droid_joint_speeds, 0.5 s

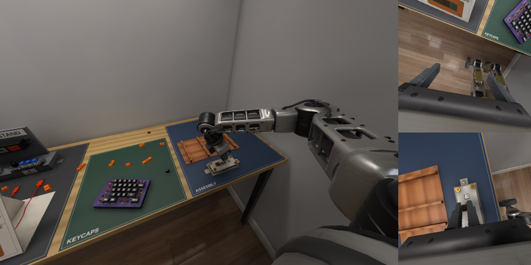R joints 79 53 -93 102 -114 101 146, 427 -336 880, -4 -43 -90, -100 10 0, 13. L joints 0 115 17 129 -60 87 -138, 297 312 1080, 0 0 -100, 0 -100 0, 110. Torso joints 411. Base. Head -29 36. Camera 117 -42 1300, 71 -39 -58, -48 -88 0

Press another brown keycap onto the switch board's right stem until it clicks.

[-0.03, 0.04, -0.01, 0.04, -0.02, -0.02, 0.02, 0.89, 0.00, 0.00, 0.00, 0.00, 0.00, 0.00, 0.00, 0.00, 0.000, 0.000, 0.000, 0.000, 0.00, 0.00]
